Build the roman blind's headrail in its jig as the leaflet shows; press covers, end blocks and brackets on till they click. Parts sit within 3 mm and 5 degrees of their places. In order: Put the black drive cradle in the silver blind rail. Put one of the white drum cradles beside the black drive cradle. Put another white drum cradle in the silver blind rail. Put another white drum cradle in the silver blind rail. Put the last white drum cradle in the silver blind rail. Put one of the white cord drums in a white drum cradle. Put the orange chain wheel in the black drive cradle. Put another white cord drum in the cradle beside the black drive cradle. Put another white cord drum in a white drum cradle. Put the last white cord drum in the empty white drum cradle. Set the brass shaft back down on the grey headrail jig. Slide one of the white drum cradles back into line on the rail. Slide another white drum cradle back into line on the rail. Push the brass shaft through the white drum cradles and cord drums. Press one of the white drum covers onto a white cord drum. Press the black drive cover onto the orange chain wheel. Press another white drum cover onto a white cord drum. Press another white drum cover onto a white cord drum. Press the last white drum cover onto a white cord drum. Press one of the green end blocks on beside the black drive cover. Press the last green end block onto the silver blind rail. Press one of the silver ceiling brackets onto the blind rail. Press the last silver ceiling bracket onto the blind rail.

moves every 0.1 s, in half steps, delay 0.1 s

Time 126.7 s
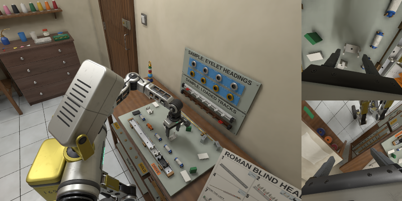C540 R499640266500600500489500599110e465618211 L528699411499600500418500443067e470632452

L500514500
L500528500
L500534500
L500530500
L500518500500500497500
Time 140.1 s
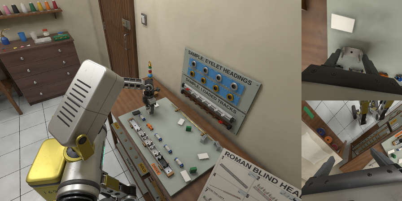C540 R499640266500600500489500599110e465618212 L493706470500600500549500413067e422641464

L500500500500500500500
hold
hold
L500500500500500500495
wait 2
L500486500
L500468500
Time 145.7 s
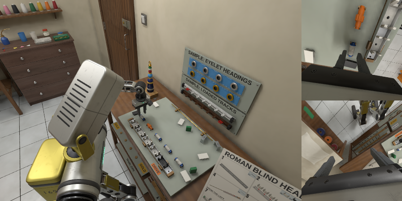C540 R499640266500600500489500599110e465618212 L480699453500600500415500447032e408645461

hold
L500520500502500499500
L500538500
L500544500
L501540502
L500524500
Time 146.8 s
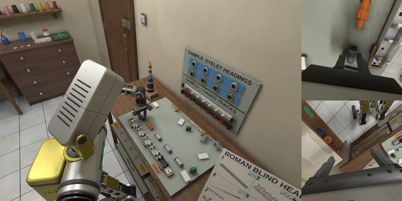C540 R499640266500600500489500599110e465618212 L480709453500600500415501447020e409644461

hold
L500500500500500500495
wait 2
L500484500
L500466500e493508498
L497446493e495512497
L491434482
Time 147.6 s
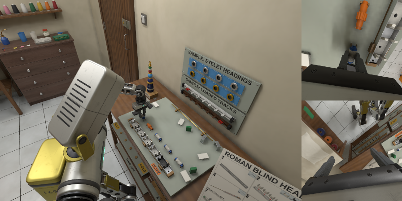C540 R499640266500600500489500599110e465618212 L480703453501600500415501447020e408645461

L476448458
L463474435
L458492429
L461504433
L475516456
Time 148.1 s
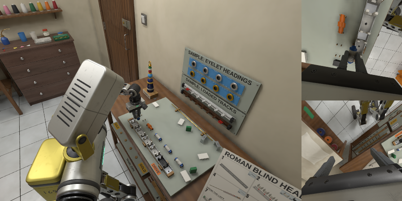C540 R499640266500600500489500599110e465618211 L472694439501600501415501447020e403647459

L488524479
L497516493
L499506498
hold
hold
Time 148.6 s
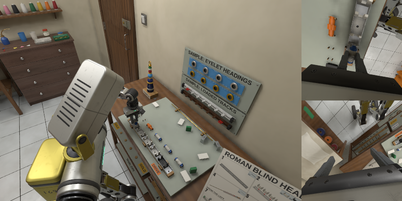C540 R499640266500600500489500599110e465618211 L469698434500600500415501447020e401646458

L501510502e504506499
L501520502
L501526502
L500524500
L502516499
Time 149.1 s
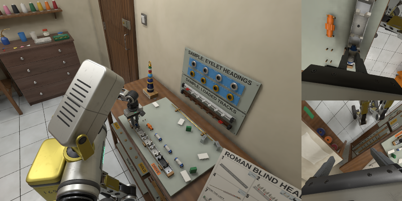C540 R499640266500600500489500599110e465618211 L469702435500600500415500447020e401647458

L502508499500500500512
hold
hold
hold
hold
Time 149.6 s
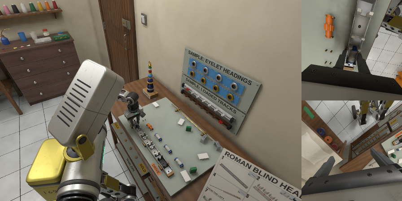C540 R499640266500600500489500599110e465618211 L469704435500600500415500447032e401646458

hold
L500488500
L503476500
L524466498
L546462496500500500503
L569474493
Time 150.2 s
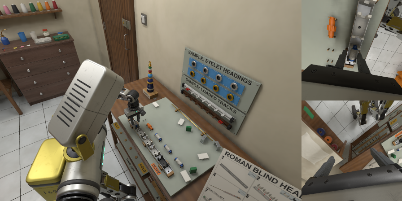C540 R499640266500600500489500599110e465618211 L471699434501600500415501447032e404646459

L582492493
L579502493
L565504494
L540512496
L520518499
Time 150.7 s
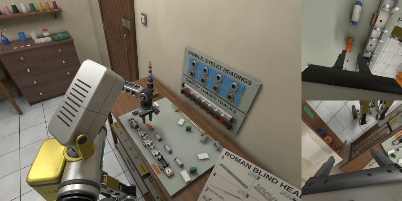C540 R499640266500600500489500599110e465618211 L491696432500600500415500447035e426639464

L506514501500500500500
hold
L500500500
hold
L500502500
L500518500
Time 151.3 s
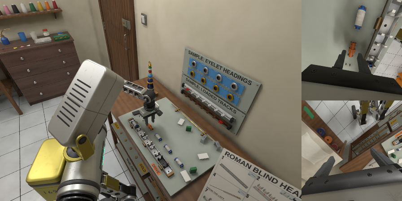C540 R499640266500600500489500599110e465618211 L494699432500600500415500447035e429638464

L500534500
L500540500
L500538500
L500524500
hold
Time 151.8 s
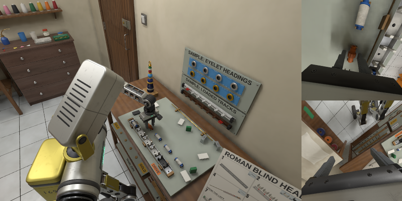C540 R499640266500600500489500599110e465618211 L493708432500600500415500447035e430639464

hold
L498500501500500500484
hold
L500500500
hold
hold
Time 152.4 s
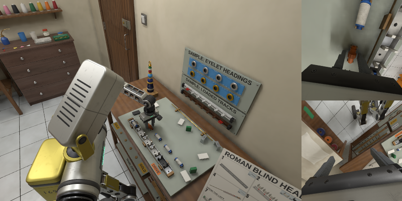C540 R499640266500600500489500599110e465618211 L493708432500600500415500447035e430639464

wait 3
L500500500500500500494
hold
hold
L500486500
L500468497
L502446493
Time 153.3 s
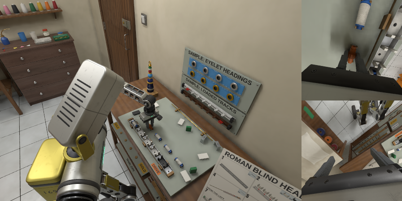C540 R499640266500600500489500599110e465618211 L493707432500600500415500447023e430639464

L505432483
L512448457
L520472430e560476495
L527490409e586468489
L530498401e597466480
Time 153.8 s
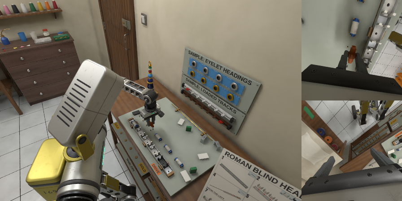C540 R499640266500600500489500599110e465618211 L496694423500600500415500447023e437636464

L529500399
L528500398
L529500396
L529500396
L531500398
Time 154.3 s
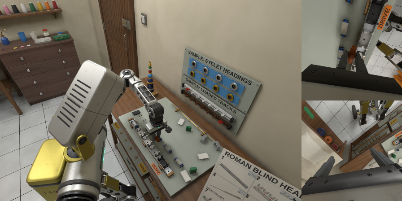C540 R499640266500600500489500599110e466618212 L504694395500600501415500447023e465628454

L527500400e586482428
L523502411
L520508427
L515518455
L506522479
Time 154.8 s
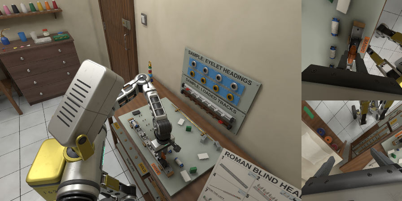C540 R499640266500600500489500599110e465618211 L510695369500600501415500447023e487625436

L501516494
hold
hold
hold
L500510500
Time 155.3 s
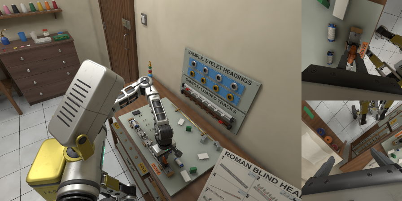C540 R499640266500600500489500599110e465618211 L511698367500600500415500447023e489627433

L500522500
L500528500
L499526498
L500516500
L500508500500500500511
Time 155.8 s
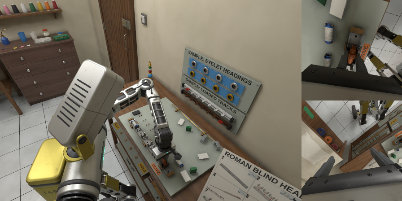C540 R499640266500600500489500599110e465618211 L511703367500600500415500447023e490630433

hold
hold
hold
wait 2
L501484502
L508466501
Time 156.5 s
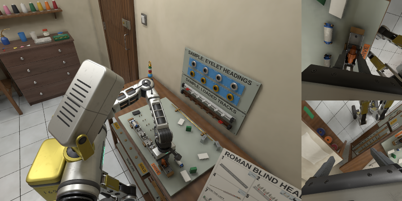C540 R499640266500600500489500599110e465618211 L511704367500600500415500447034e490630433

L538462503
L569468506500500500497
L584482509
L584496509
L562512506
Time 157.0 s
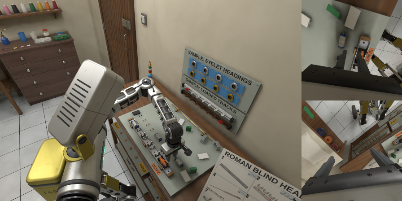C540 R499640266500600500489500599110e465618211 L524696368500600500415500447031e491628430

L534520504
L511516501
hold
L500500500
hold
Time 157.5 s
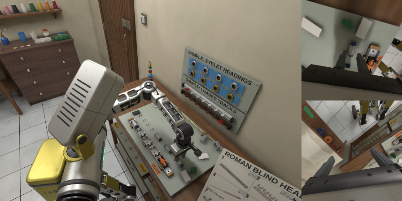C540 R499640266500600500489500599110e465618212 L533699369500600500415500447031e494630427

L500502500
L500518500e500502500
L500536500e502508499
L500544500
L500542500
L500524500
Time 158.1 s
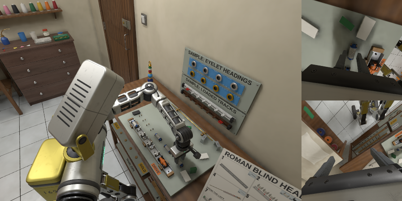C540 R499640266500600500489500599110e465618212 L533705369500600500415500447031e494632426

L500508500499500498500
hold
L500500500500500500486
hold
hold
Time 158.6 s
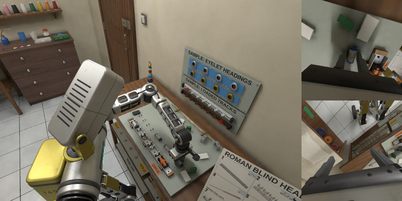C540 R499640266500600500489500599110e465618212 L533709369500600500415500447020e494634426

hold
L500500500500500500495
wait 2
L500484500
L498464501
L493442503
L479430509
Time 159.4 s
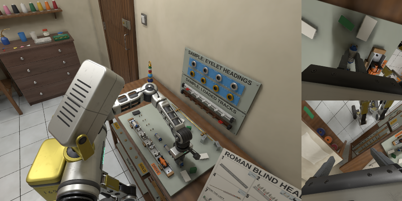C540 R499640266500600500489500599110e465618212 L533705369500600500415500447020e494632427

L451448522
L424476533
L408494542
L404500544
L412502541e443496554
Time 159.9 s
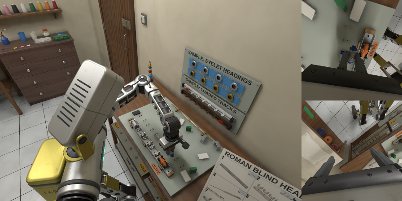C540 R499640266500600500489500599110e465618212 L518694376501600500415501447020e484627439

L425506535
L451516522
L475524510
L491518505
hold
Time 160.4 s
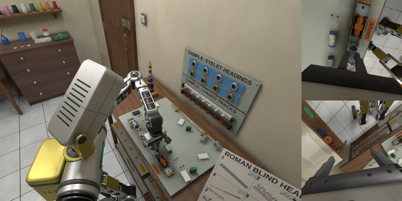C540 R499640266500600500489500599110e465618211 L501697384500600500415500447020e474628449

hold
hold
L499512498
L499522498
L499526498
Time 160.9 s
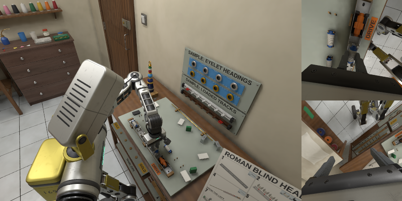C540 R499640266500600500489500599110e465618211 L501700384500600500415500447020e474629449

L500524500
L500518500
L500508500500500500512
hold
hold
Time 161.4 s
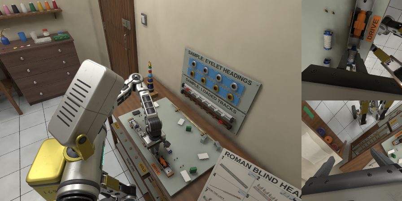C540 R499640266500600500489500599110e465618211 L501704384500600500415500447032e475631449

hold
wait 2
L503486500
L508470504
L533462512
L559466519
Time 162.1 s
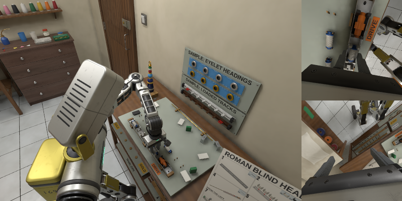C540 R499640266500600500489500599110e465618211 L501701384500600500415500447032e474630449

L576480524e513488487
L576496524e516494487
L554512518e516502487
L527520511e507510497
L511516504e503510500
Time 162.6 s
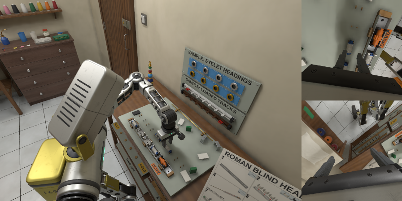C540 R499640266500600500489500599110e465618211 L519697389500600500415500447032e477628446

Le502502499
hold
hold
L497518500
L497536500
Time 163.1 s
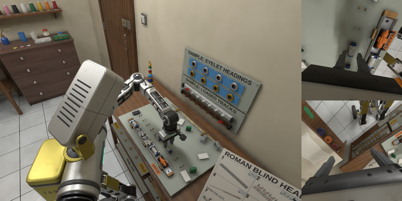C540 R499640266500600500489500599110e465618212 L520699390500600500415500447032e477629446

L500544500
L500540500
L500524500
L500508500
hold
